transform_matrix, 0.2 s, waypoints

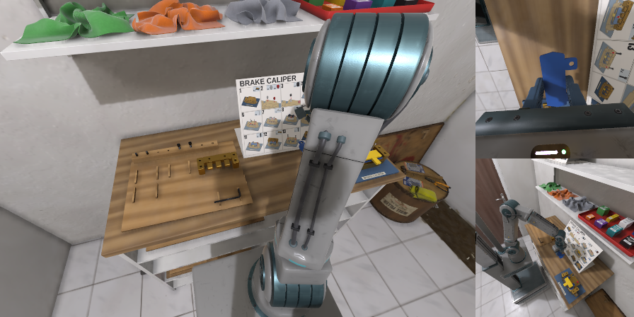R 400 -253 128, 0 1 -100, 100 -1 0, 35. Base. Head -15 49. Camera -1 130 610, 64 -17 -75, -26 -96 0
matrix: 0.011 1.000 0.003 0.400 1.000 -0.011 0.005 -0.253 0.005 0.003 -1.000 0.128; gripper: 0.035
base: 0.000 0.000 0.000
head: -0.266 0.848

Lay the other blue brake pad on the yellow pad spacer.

matrix: 0.002 1.000 0.000 0.387 1.000 -0.002 -0.003 -0.309 -0.003 0.000 -1.000 0.128; gripper: 0.000
head: -0.263 0.848
